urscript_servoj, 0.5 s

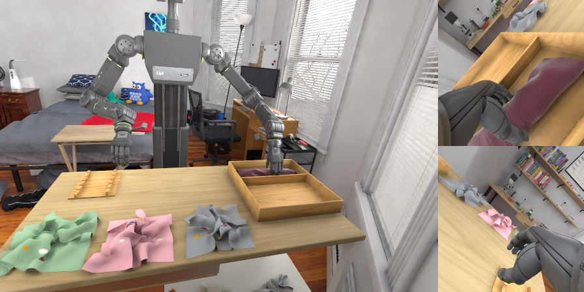R joints -1 36 -30 115 -5 -56 48, 469 -194 108, 24 0 -97, 97 0 24, 36, tips 12 15 104, 18 64 105, 3 64 105, -11 64 102, -24 65 92. L joints 6 48 -17 79 54 -49 -10, 465 421 36, -16 3 -99, -97 17 17, 62, tips 13 -2 105, 18 -77 106, 3 -76 105, -11 -77 102, -23 -78 91. Torso joints 858. Base. Camera 1273 -71 499, -89 26 -37, 25 96 8
servoj([-0.0116, 0.6207, -0.5240, 2.0141, -0.0932, -0.9745, 0.8365]) # right
rq_move(140) # right
set_thumb([0.012, 0.015, 0.104]) # right
set_index([0.018, 0.064, 0.105]) # right
set_middle([0.003, 0.064, 0.105]) # right
set_ring([-0.011, 0.064, 0.102]) # right
set_little([-0.024, 0.065, 0.092]) # right
servoj([0.1100, 0.8441, -0.2894, 1.3795, 0.9417, -0.8631, -0.1672]) # left
rq_move(60) # left
set_thumb([0.013, -0.002, 0.105]) # left
set_index([0.018, -0.077, 0.106]) # left
set_middle([0.003, -0.076, 0.105]) # left
set_ring([-0.011, -0.077, 0.102]) # left
set_little([-0.023, -0.078, 0.091]) # left
set_torso([0.858])
set_base([0.000, 0.000, 0.0000])

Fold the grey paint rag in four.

set_thumb([0.013, 0.015, 0.104]) # right
set_little([-0.023, 0.066, 0.092]) # right
servoj([0.0279, 0.8849, -0.2305, 1.4777, 0.9624, -0.8070, -0.1390]) # left
set_index([0.018, -0.076, 0.106]) # left
set_middle([0.003, -0.076, 0.106]) # left
set_little([-0.024, -0.078, 0.091]) # left
